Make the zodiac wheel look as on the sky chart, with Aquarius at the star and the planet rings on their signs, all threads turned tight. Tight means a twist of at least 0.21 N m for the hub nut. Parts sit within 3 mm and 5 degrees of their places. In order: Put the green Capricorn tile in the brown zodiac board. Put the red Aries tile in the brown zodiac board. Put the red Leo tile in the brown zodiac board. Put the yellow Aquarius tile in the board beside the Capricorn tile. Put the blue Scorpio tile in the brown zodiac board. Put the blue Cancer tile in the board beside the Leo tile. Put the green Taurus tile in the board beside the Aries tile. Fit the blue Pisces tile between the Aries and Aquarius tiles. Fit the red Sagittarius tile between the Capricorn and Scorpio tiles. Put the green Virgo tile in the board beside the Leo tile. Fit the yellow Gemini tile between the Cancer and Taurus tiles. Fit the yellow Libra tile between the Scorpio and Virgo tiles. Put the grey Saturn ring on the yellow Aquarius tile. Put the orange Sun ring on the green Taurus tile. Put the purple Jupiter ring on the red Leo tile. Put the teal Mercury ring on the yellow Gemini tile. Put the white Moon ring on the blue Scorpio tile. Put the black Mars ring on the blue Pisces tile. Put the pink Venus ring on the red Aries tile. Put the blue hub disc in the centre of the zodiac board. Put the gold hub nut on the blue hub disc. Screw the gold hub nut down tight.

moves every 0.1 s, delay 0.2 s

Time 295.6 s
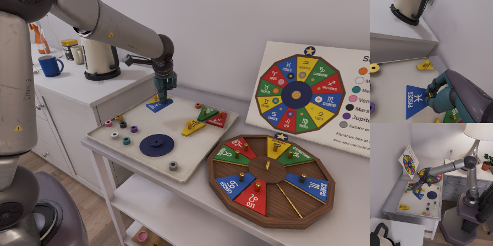C533 R480590430497600498510502600004t515535624i524554626m506554625r490541560l479540555e439498337

R552498463499544502500
R553499463500544502500
R553499463500544502500
R553499464500544501500
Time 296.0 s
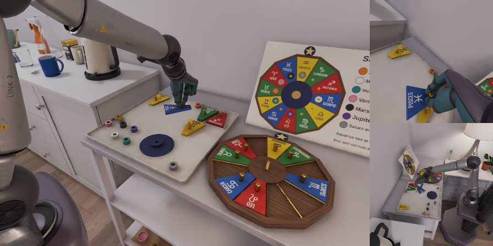C533 R495590420494600499550503587004t514535624i524554626m506555625r490541559l478540554e435497337

R553498464500544501500
R552499464500544501500
R552499463501544502500
R552499463501544501500
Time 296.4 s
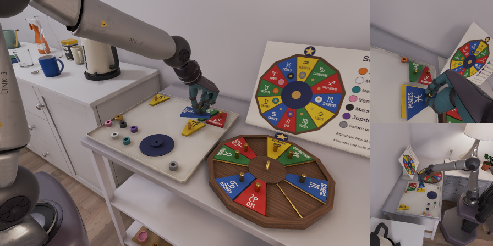C533 R512590409492600503584505553004t514535624i524554626m506555625r490541559l478540554e432497340

R552499463501544501500
R552499464501544501500
R552499464502544501500
R552501464502544500500
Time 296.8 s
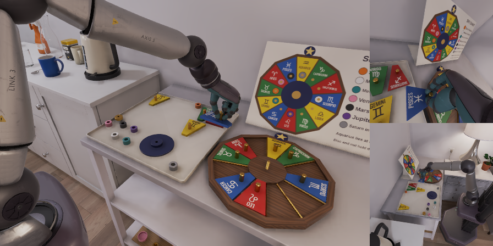C533 R528590397493599508599507508004t514535624i524554626m506555625r490541559l478540554e432501350

R552505463502544500500e526535540
R547512466501539500500
R538522473501532500500
R526526481501523500500
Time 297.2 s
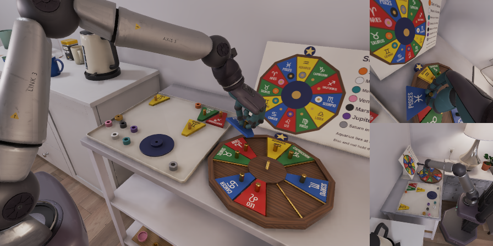C533 R545590386497599513591508460004t514535624i524554626m506555625r490541559l478540554e438509362

R514526489
R506519494
R502511497500502499500
hold
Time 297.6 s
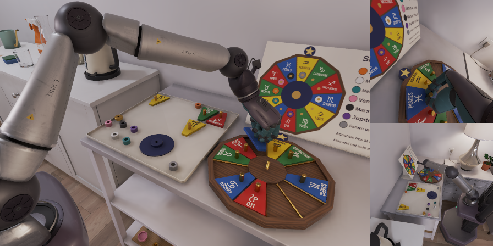C533 R554599380500599514579509439004t514535624i524554626m506555625r490541559l478540554e447520370

hold
hold
hold
hold
hold
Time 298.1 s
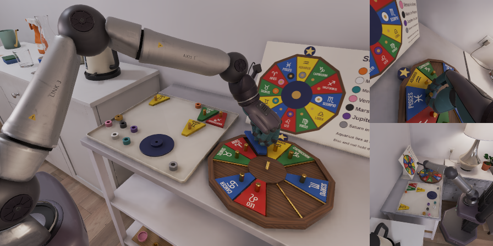C533 R554600380501599514578508439004t514535624i524554626m506555625r490541559l478540554e447521371

R499499500
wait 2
R499502499502501498500
R498505500503502497500
R498507500503502497500
R499507499
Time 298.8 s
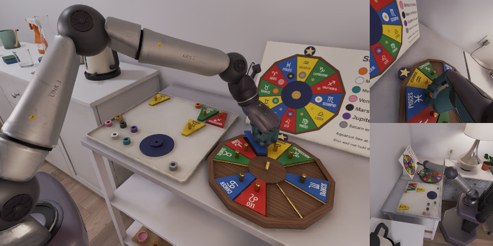C533 R554601380502599515578508438004t514535624i524554626m506555625r490541559l478540554e447520371

R500506497500500499500
R500505497498500500500
R500504498495500500500t501505499i499495498
R499503500493500500500
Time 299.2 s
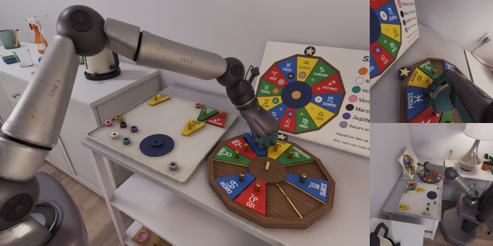C533 R554603380504599516578507437004t514535624i524554626m506555625r490541559l478540554e446521372

R500502502493500500500
R499502502493500500500t501505499i500497499
Rt501504499m500499499
Rl500500501
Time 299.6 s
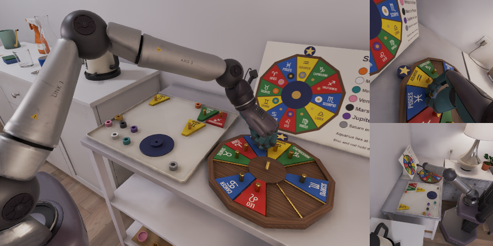C533 R554604380504599510578503437004t514535624i524553626m506555625r490541559l478540554e446523374

R500500500r500500501
hold
hold
hold
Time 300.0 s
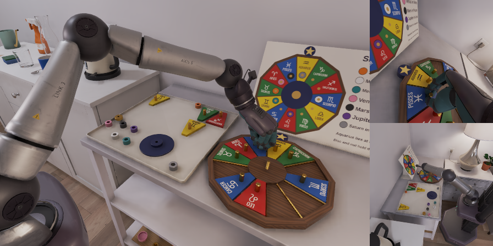C533 R554605380504600506578501437004t514535624i524553626m506555625r490541560l478540555e446525376

Rt500502500i499499500m500499500
R499500499t500499500i500499500m500500501
R499498499t500498500i500502500m500502500
R499496499t500496500i500505500m500504500
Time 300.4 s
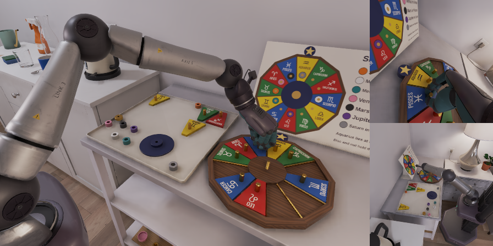C533 R554605381504600506578501437005t514534625i524554626m506555626r490541560l478540555e446525376

R500491499t500490500i501517500m500512499r500500501l500500501
R500485499t501494500i500514499r500499503l501499502
R499481502i499508499m500507500r500499504l501499503
R496479507r500499503
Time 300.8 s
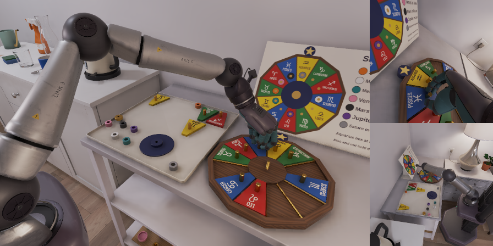C533 R554603381504600506578501437024t514527625i525567626m506565625r490541562l478540556e446524375

R490479521499500501500i499499500r500500502l500500502
R484480535i500499500r500500502l500500502
R477485551498500501500
R473489560498500501500
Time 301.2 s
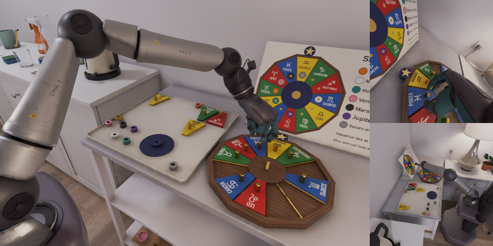C533 R552597384504600506578501437026t515527624i524568625m506567625r490540565l479539558e444523375

R470493567498500502500
R468497569498500502500
R468499570498500502500
R468502569498500502500
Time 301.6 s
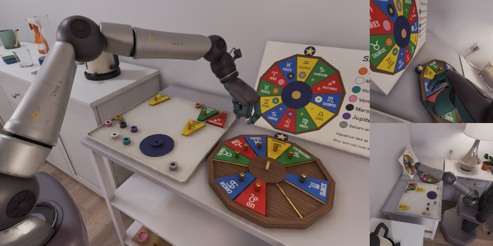C533 R544593403502600504578501437026t515527624i524567625m506567625r490540566l479539559e440526379

R472505561498500502500
R477508550
R484511534499500501500
R490512520
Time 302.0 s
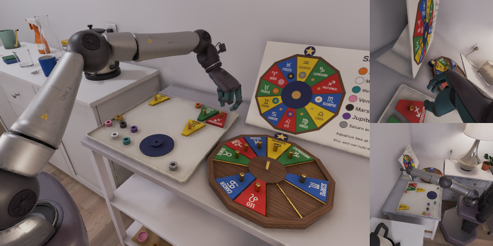C533 R535594425500600501577500437026t515527624i524567625m506567625r490540566l479539559e440535386

R495509509
hold
hold
hold
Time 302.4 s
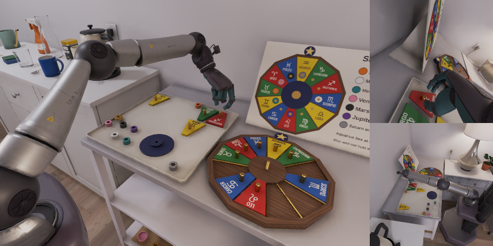C533 R531598432500600500577500437026t515527624i524567625m506567625r490540566l479539559e441541389

hold
hold
hold
R500499498
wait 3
R500507497500499500500t500505500i500495500m500495500
R500516497
R500522497t500505500i500495500m500495500
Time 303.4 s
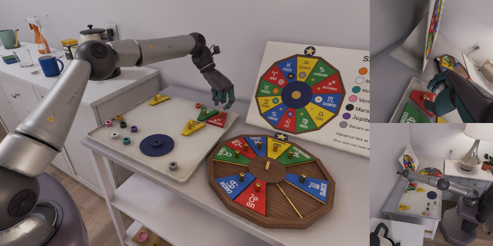C533 R531598432500600500577500437025t515527624i524567625m506567625r490540566l479539559e441541389

R500523498t500505500i500495500m500495500
R500518498t500504500i500495500m500495500
R500513498t500504500i500495500m500495500
R500508498t500505500i500495500m500495500
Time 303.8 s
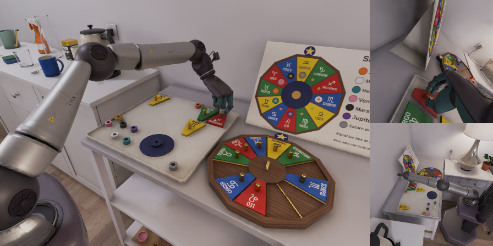C533 R531605432500600500578500437010t515534625i524560625m506559625r490540566l479539559e440543390

Rt500505500i500495500m500495500
Rt500500499i500499500m500495500
Rt500504498i499498499m500499499
Rt500508497i499497498m500498498r500500497l500500498
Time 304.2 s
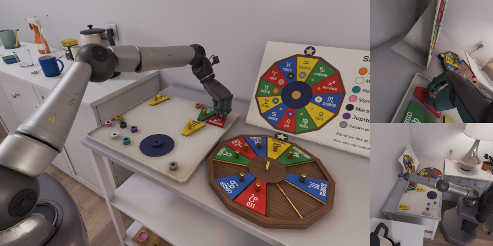C533 R531607432500600500578500437005t515536625i524556626m506555626r490540566l479539559e440543390

Rt500507499i499497499m500500499
Rt500505499r500500497l500500497
Rm500499499r500500497
R500496499l500501498
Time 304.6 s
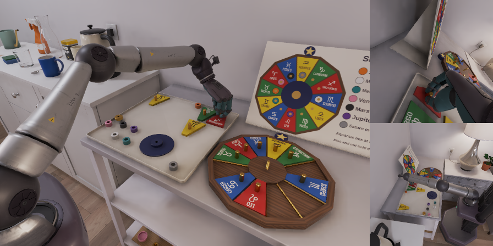C533 R531608432500600500578500437004t515537625i524556626m506555625r490540563l479539557e440543390

R500489499m500498499r499501498
R501478496500498500500
R504465492499495500500
R510458482499486500500t501505499l501500499
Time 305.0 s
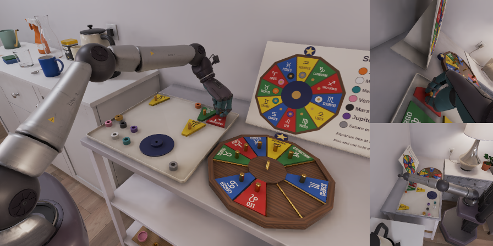C533 R531606432500600500578500437004t515537624i524556626m506556625r490541561l478540555e440543390

R518457469498475501500
R525464456498466501500
R529476449497460501500t501506498r500501499
R530487447497458500500i499496499
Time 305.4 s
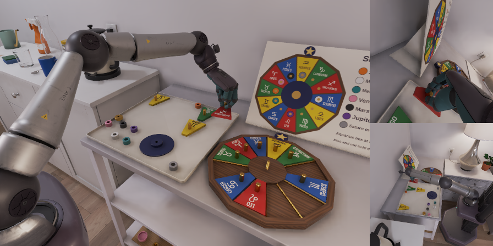C533 R535594426499600499588500452004t515537625i524556626m506555625r490541560l479540555e439535386

R529494447497457499500l500500499
R530498446497457499500
R530499446498457499500
R530499446498457498500
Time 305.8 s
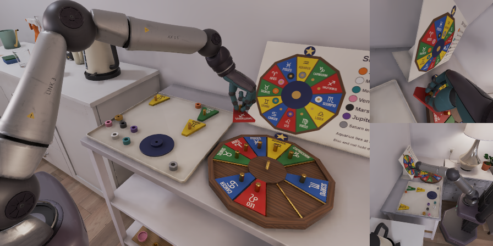C533 R545590409499600495600500496004t515537624i524556626m506556625r490542560l479540554e440518372

R530498446498457498500
R530497446498456497500
R531497446499456497500
R531497446499456497500e545507430
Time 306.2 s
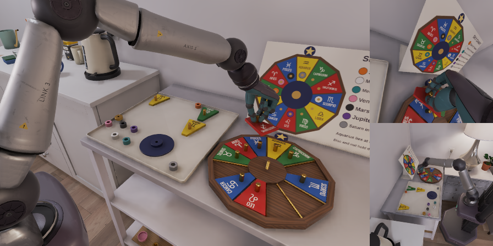C533 R555590390504600492588501547004t515537624i524556626m506555625r490542559l478540554e454508346

R531497446500457497500
R531499446500457497500
R531503445501456497500
R529511449501460497500
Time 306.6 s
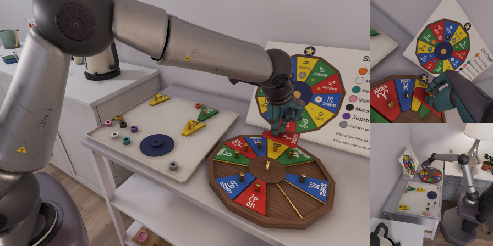C533 R565590373510599493556500583004t515537624i524556626m506556625r490542559l478540554e468511325

R523521458501467498500
R516526470501477499500
R508526483
R503519492501494500500
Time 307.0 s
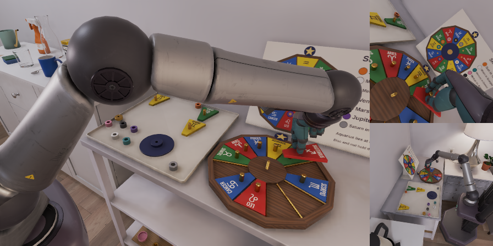C533 R573594360514599498523499597004t515537624i524556626m506556625r490542559l478540554e478520314

hold
hold
hold
hold
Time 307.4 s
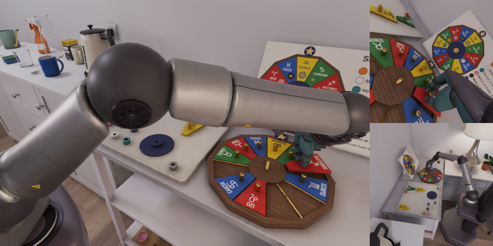C533 R575600357514599500516498599004t515537624i524556626m506556625r490542559l478540554e483526311

hold
hold
hold
R498499501
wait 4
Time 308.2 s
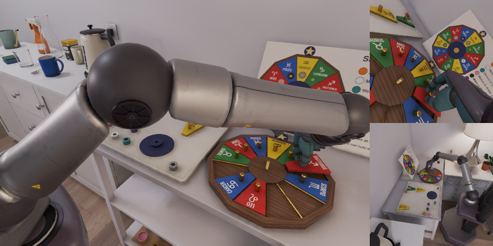C533 R574600358514599500516498599004t515537624i524556626m506556625r490542559l478540554e483526311

R500502500500503499500
R500506500500506499500
R500508500
R499508500
R498505500500501501500
R497504500500501502500
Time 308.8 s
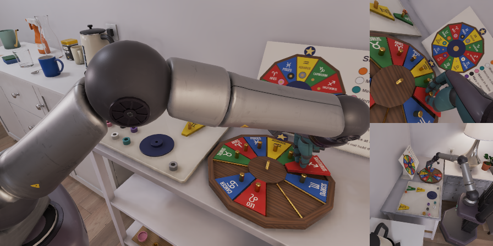C533 R575602358515599499520498598004t515537624i524556626m506556625r490542559l478540554e483525311

R498503500501500505500
R499503500501500507500
R501503500501500508500
R501503500500500507500
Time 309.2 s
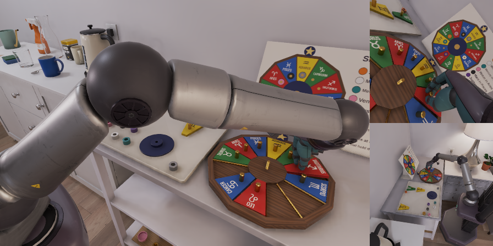C533 R574603358513599499521498598004t515537624i524556626m506556625r490542559l478540554e483526311

hold
hold
hold
hold
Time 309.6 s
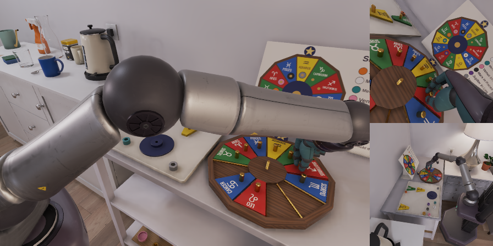C533 R575605357505600500521499598004t515537624i524556626m506555625r490542559l478540554e487530312

R499500500t502504499
Rt501501500i500499500m500499500
R499499500t500499500i500501500m500501500
R499496500t500497500i500504500m500504500
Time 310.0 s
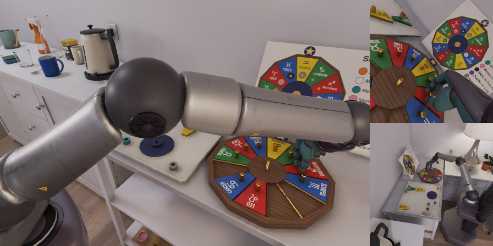C533 R575605357505600500521499598004t515536625i524556626m506555625r490542559l478540554e487530312

R499490500t500495500i500506500m500506500
R498484501500500500500t500489500i500511500m500512500r500500502l500500502
R496480503t500493500m500509500r500500503
R493478508i500505500m500505500r500501503
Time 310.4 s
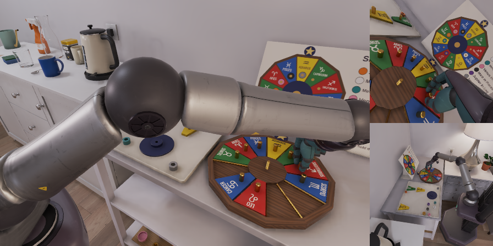C533 R575603358505600500521499598013t515532625i524560626m506560625r490542560l478540554e487530312

R484478519r500500502l500500502
R475480532500501501500r500500502
R464484546
R456489556500502501500r500500502l501500502
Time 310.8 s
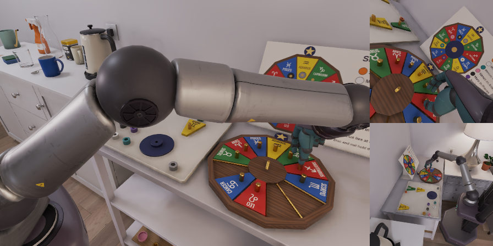C533 R571596363504600500521499598026t515526625i524567626m506567625r490542563l478540557e483525314

R452493562500502501500r500499501
R450496563500502501500r500499501
R450498564500502501500r500499501l500499501
R449499564
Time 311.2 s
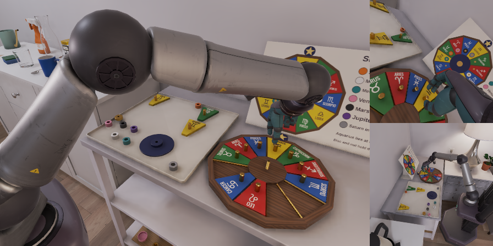C533 R559594379503600500523500597026t515526625i524567626m506567625r490541565l479540559e477518319

R449499564500502501500
R449499564
R450499563501502501500l501500500
R450499564501502501500
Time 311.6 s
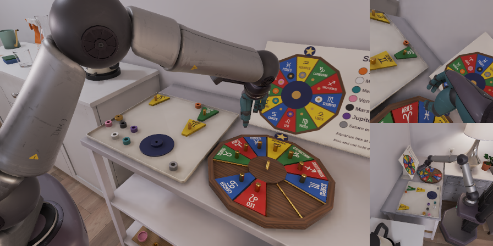C533 R543594400502600499525500597026t515526625i524567626m506567625r490541566l478539559e469512327

R450500564
R451501563500501501500
R456504555500501501500
R463507545500501501500
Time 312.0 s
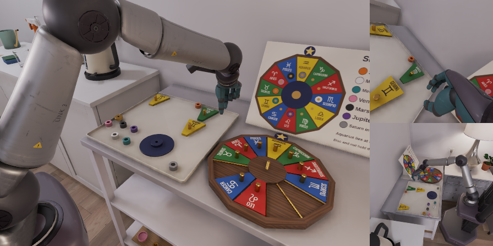C533 R528594420501600500527500596026t515526625i524567626m506567625r490541566l479539559e463510336

R474510531
R485511518
R493508508
R497505503
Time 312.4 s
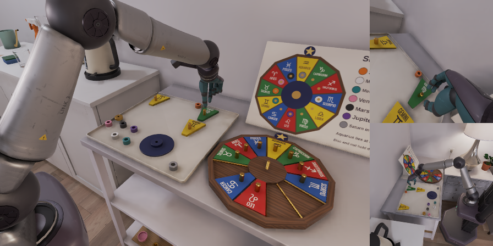C533 R516597435500600499528501596026t515526625i524567626m506567625r490541566l479539559e459511346

hold
hold
hold
hold
